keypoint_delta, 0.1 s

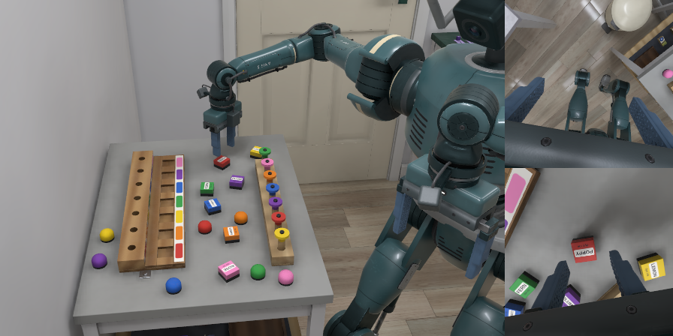R -77 758 1248, 0 100 -2, 56 2 83, 53. L 259 511 572, 0 100 0, -64 0 77, 110. Base. Camera 819, 0 55 83, 100 0 0

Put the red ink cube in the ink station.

R500500500500501500500501500 L500500500 B500500500
